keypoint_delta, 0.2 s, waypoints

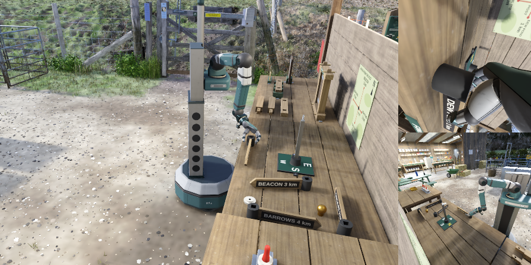R 335 882 1672, -23 51 -83, 96 0 -27, 61, tips 15 9 125, 21 85 126, 4 84 125. Base. Camera 931, 0 44 90, 100 -1 0

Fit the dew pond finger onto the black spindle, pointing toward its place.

R500516500504500499496500501t500500500i500499499m500500500 B500500500
